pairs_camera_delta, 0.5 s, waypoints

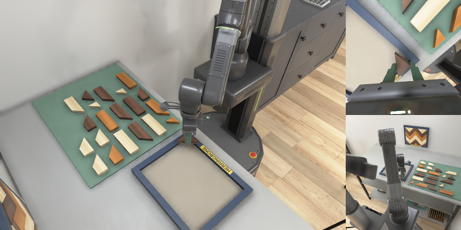R 56 76 994, -1 67 75, 4 -74 67, 38. Base. Camera 855, 0 -67 -74

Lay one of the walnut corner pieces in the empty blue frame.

position x=+0 y=+7 z=+8 rotation rx=-0.2 ry=+1.6 rz=+1.7 grip=-8
